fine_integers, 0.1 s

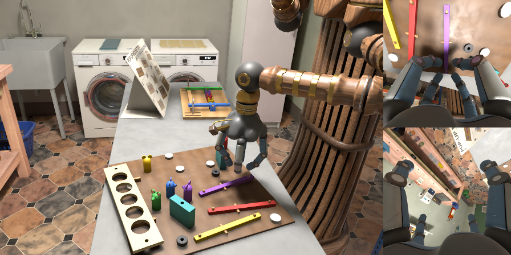R 773 -204 615, 57 3 -82, -1 100 3, 195, tips 0 -110 179, 109 0 179, 0 109 179, -109 0 179. L 546 369 85, 0 0 -100, 87 -50 0, 40, tips 0 30 179, 30 0 179, 0 -30 178, -30 0 179. Base. Camera 897 1077 611, -23 -85 -46, -97 25 3
77348,-20390,61452,12,25324,427,19540,0,-10959,17893,10938,1,17899,1,10941,17898,-10942,2,17897,54572,36896,8456,27178,15707,-43,4008,0,2985,17873,2984,-4,17859,41,-2983,17849,-2974,15,17852,0,0,0

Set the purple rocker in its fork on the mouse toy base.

77387,-20380,61420,25,25328,428,19540,0,-10955,17894,10935,1,17900,1,10935,17900,-10935,2,17900,54625,37274,6756,27337,15469,-11,4028,0,2933,17860,2971,-4,17866,40,-2970,17857,-2987,15,17849,3,-16,1
